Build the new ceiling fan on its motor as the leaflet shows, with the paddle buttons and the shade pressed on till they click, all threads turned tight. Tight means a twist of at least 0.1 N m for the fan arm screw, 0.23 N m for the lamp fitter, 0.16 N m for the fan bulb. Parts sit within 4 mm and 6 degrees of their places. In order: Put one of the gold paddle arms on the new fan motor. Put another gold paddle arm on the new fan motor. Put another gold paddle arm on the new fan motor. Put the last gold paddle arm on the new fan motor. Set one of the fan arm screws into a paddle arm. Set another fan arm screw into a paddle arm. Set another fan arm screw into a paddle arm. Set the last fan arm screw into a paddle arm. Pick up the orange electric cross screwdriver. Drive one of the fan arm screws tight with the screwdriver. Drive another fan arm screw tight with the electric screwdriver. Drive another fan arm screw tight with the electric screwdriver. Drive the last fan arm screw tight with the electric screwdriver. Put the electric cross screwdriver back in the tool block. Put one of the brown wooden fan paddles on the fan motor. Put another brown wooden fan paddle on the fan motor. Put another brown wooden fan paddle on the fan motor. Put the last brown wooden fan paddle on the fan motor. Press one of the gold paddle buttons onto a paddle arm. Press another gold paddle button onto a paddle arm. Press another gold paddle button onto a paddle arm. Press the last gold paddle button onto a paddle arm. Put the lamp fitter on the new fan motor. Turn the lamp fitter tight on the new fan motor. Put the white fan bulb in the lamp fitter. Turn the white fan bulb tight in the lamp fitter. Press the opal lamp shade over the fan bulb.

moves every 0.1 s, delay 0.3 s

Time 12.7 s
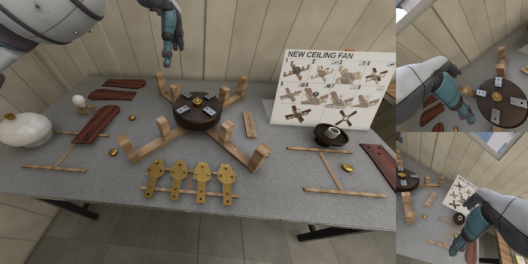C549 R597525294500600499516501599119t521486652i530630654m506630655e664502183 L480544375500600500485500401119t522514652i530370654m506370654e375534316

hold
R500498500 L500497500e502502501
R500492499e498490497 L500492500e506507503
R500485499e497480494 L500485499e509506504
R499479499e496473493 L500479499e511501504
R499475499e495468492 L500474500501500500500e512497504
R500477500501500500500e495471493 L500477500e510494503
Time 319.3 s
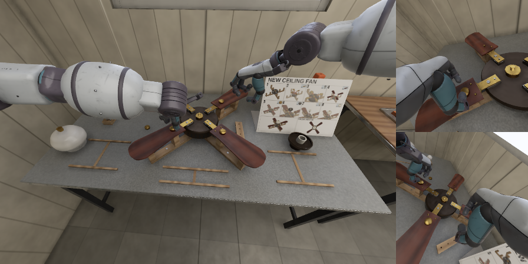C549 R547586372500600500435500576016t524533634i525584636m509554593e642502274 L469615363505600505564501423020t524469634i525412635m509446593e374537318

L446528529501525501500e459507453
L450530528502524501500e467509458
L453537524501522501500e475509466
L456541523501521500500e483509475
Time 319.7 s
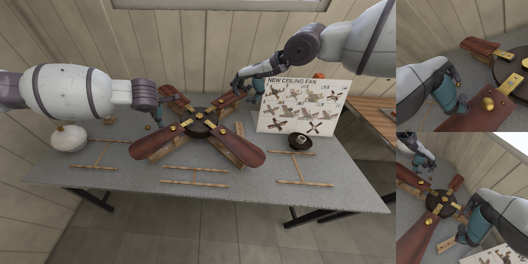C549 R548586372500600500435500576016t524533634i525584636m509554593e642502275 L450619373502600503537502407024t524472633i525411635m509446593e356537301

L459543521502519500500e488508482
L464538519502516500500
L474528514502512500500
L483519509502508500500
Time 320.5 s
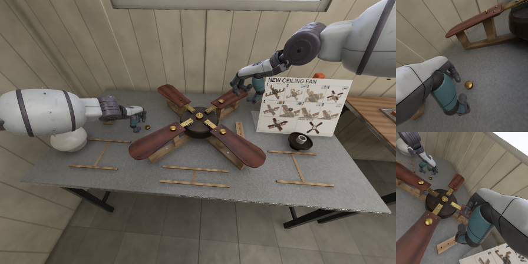C549 R548586372500600500435500576016t524533634i525584636m509554593e642502274 L419646390500600504485504401024t524472633i525411635m509446593e344542285

hold
L509505505
L517510511
L516515510
L509517507
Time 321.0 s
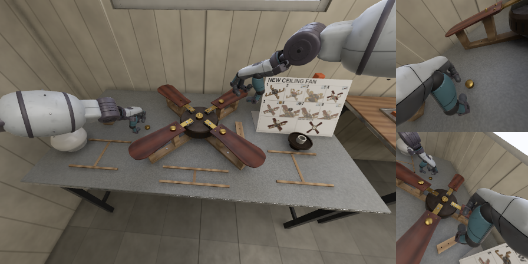C549 R548586372500600500435500576016t524533634i525584636m509554593e642502275 L418647390500600505484505401024t524472633i525411635m509446593e344543285

L504515503
L501510500
L500505499
hold
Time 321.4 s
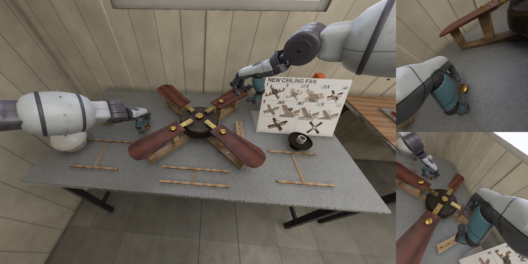C549 R547586372500600500435500576016t524533634i525584636m509554593e642502274 L423653394500600504485504401024t524472633i525411635m509446593e348545291

L500501500
hold
hold
Lt500499501i500502500
Lt500495501i501505500
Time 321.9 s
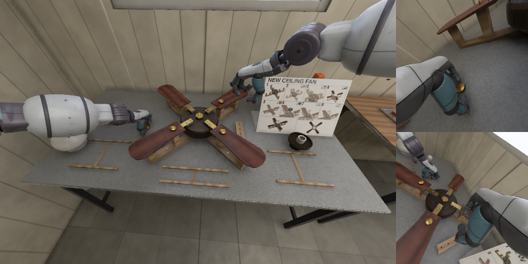C549 R548586372500600500435500576016t524533634i525584636m509554593e642502275 L424655394500600505485505401024t524472633i525411635m509446593e349547292

Li501505500
Lt500496500i501505500
Li500505500
Lt500498500i500505500
Lt500498500i501505500
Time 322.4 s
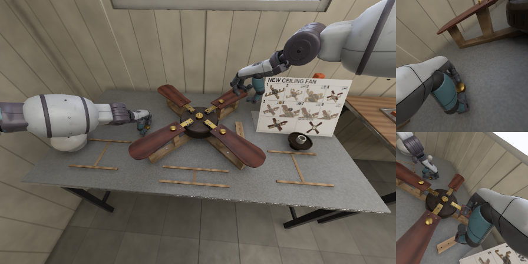C549 R548586372500600500435500576016t524533634i525584636m509554593e642502275 L424655394500600504485504401018t524469633i526416635m509446593e349547292

Lt500500499i500501499m500500499
Lt500498499i500502498m500500497
Lt500497499i500503498m500501496
L500498501m500500496
L501487501500501500500t500496499i501505499m500500496e499490500
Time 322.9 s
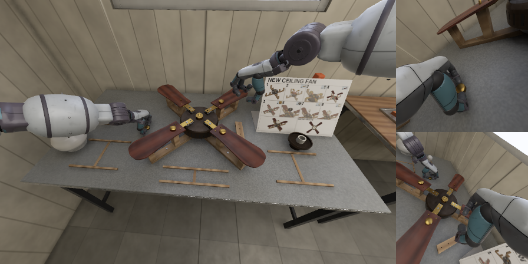C549 R548586372500600500435500576016t524533634i525584636m509554593e642502275 L424655394500600505485505401014t524468633i526421636m509446593e349547292

L505474503500502500500i501506499m500500496
L516462509500506500500m500500496
L528456514499511500500m500500496
L537454519499514500500e515478520
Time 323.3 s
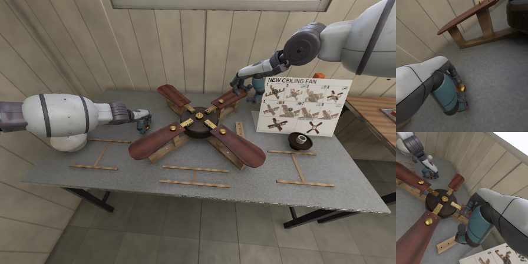C549 R548586372500600500435500576016t524533634i525584636m509554593e642502274 L424653394500600504484504401013t524466633i526420635m509446588e349545292

L540456522500516500500m500500496e518476522
L542459523500517500500e522478525
L544461524500518499500e526479527
L548470525499519499500m500499498
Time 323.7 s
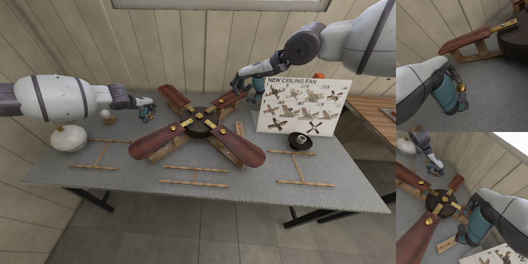C549 R548586372500600500435500576016t524533634i525584636m509554593e642502275 L434636400501600504470504405012t524466633i526421636m509446583e352538296

L551477528500520500500
L550490527500520500500
L545497525500518499500
L532504517500513499500e528513522
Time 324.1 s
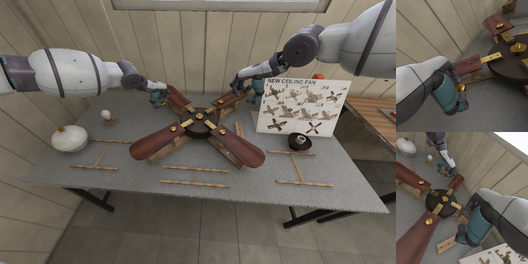C549 R548587373500600500435500576016t524533634i525584636m509554593e642502275 L453621411502600504446504416012t524466633i526421636m509446580e363530309

L519508510501508500500e518509513
L508506504e508507506
L503500502501501499500e502501501
L499501499
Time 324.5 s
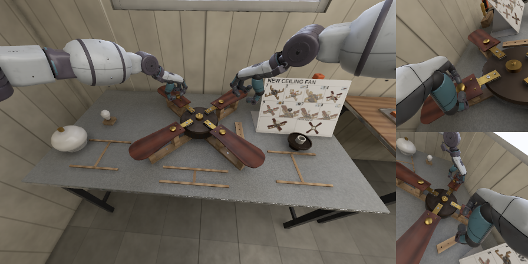C549 R547587372500600500435500576016t524533634i525584636m509554593e642502275 L472619420503600502426504432013t524466633i526421636m509445579e378533321

hold
hold
hold
hold
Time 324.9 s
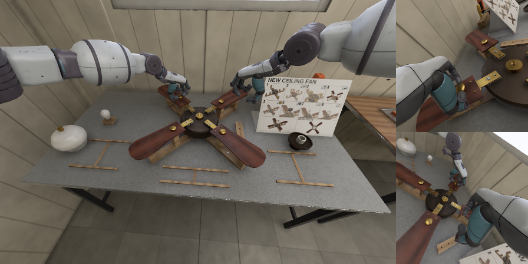C549 R548586372500600500435500576016t524533634i525584636m509554593e642502275 L474620422503600503424504435013t524466633i526421636m509445579e381534322

L500503500
L501507500
L501509500
L501508500
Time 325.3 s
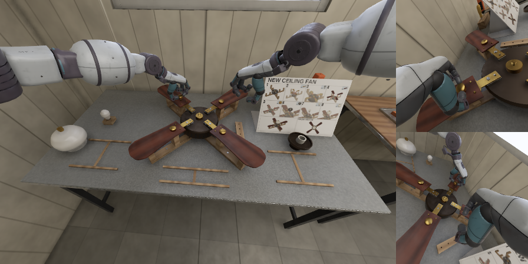C549 R548587372500600500435500576016t524533634i525584636m509554593e642502275 L474620422503600503424505435013t524466633i526421636m509445579e380534322

L500507500
L500506500
L500504500
hold
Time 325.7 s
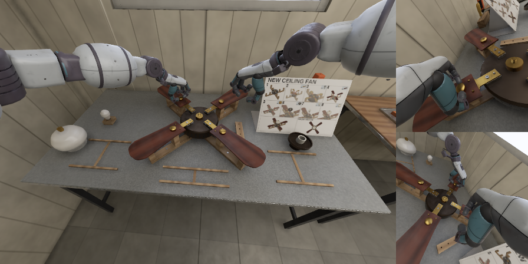C549 R548587372500600500435500576016t524533634i525584636m509554593e642502275 L475623422503600503424504435013t524466633i526421636m509445579e381536323

hold
L500500500t500498500i500503499
L500499500t500501500i500501500
L500496500i500499500
L500494500
L500491500t500501500i500499500
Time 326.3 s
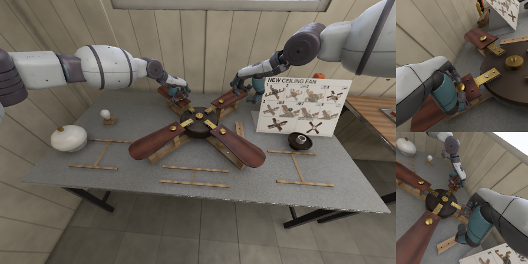C549 R548586372500600500435500576016t524533634i525584636m509554593e642502275 L475624422503600503424505435013t524466633i526421636m509445579e381537323

L500491500t500502500i500499500
L500494500t500505500i499495499m500500501
Li499494499m500501507
Lt500502500i500496499m500500507
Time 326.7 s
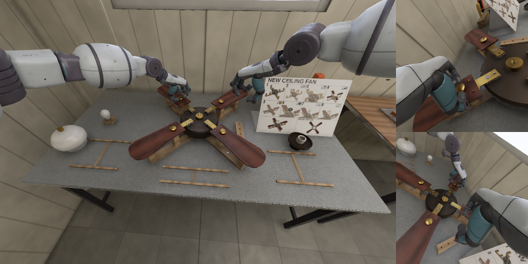C549 R548587372500600500435500576016t524533634i525584636m509554593e642502275 L474622422503600503424504435015t524467633i526419636m509445579e381536322

Lt500499500i500499500m500500508
Lt500498500i500502500m500500509
L500499500t500495500i501505500
L500498500t500495500
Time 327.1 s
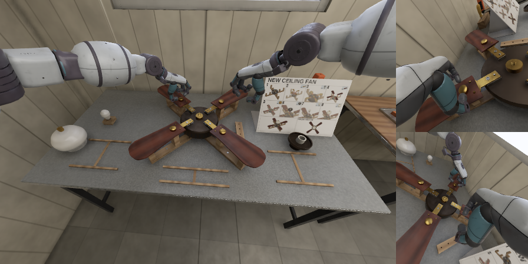C549 R548587372500600500435500576016t524533634i525584636m509554593e642502275 L474621422503600503424505435022t524472633i525413635m509446584e381535322

L500498500i501505500
L500499500i500505500
Lt500498500i500505500
Lt500498500i500505500
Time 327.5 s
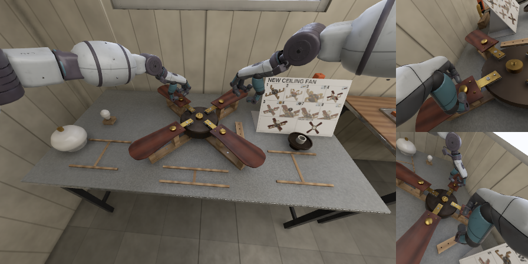C549 R548586372500600500435500576016t524533634i525584636m509554593e642502275 L474620422503600503424505435016t524467633i526417635m509446593e381535322

L499501500t500497500i501505500
L499502500t500497500i501505500
L500504500t500496500i501505500
L500506500t500496500i500505500
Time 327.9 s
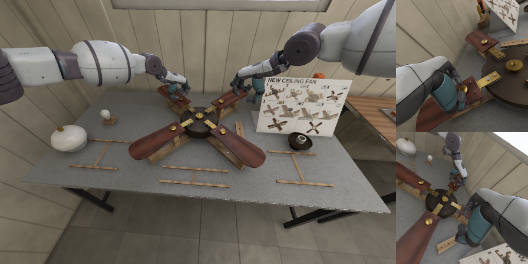C549 R548587372500600500435500576016t524533634i525584636m509554593e642502275 L474620422503600503424505435010t524464633i526423635m509446593e380535322

L500509500t500496499i500505500e503499502
L500512500t500495500e503501502
L499514500i501505500
L499516499t500495500
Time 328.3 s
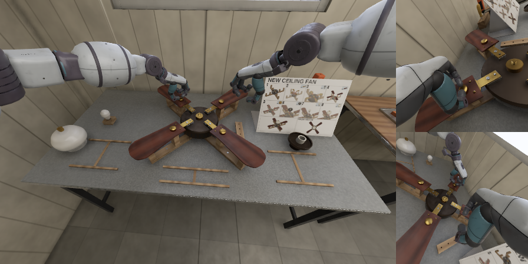C549 R548586372500600500435500576016t524533634i525584636m509554593e642502275 L474621422504600503424505435003t524461634i527429635m509446593e381536322

hold
hold
Lt500495500
hold
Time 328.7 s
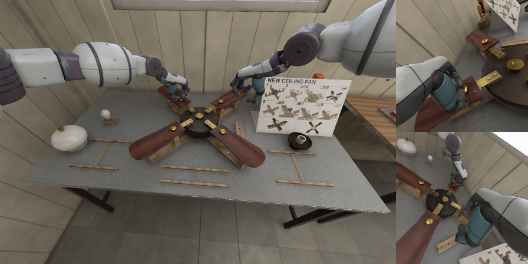C548 R548586373500600500435500576016t524533634i525584636m509554593e642502276 L475621423504600504425506434000t524459633i528431635m509446593e381536324

hold
Rt500499501i500502502m500500501 Li499500500
Rt500492510i500511512m499501514
Rt501476518i502528519m498512538
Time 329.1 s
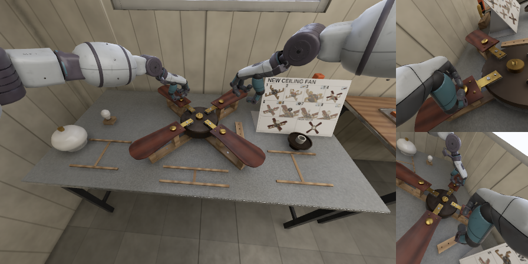C548 R548586372500600500435500576016t524533634i525584636m509554593e642502276 L475621423504600504425506434000t524459633i528431635m509446593e381536324

Rt501465517i503538514m499547555 Lt500499500i500502500m500500499
Rt498466508i506531504m501571543 Lm500500496
Rt497479500i507515498m502551520
Rt497490498m502528501 Lm500500496
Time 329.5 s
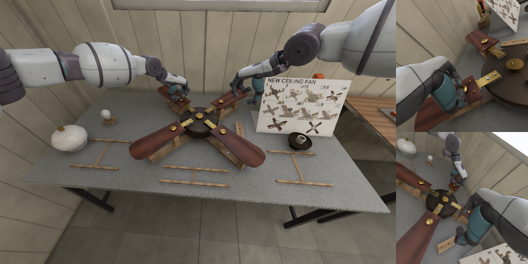C548 R548586373500600500435500576034t525523645i525599650m508555612e642502276 L475621423504600504425505434000t524458633i527429635m509446593e381536324

Rm501512499 Lm500500496
hold
Rt500499500 Lt501494499i501505499
Rt500499500 Lt502487496i502511495m500500499
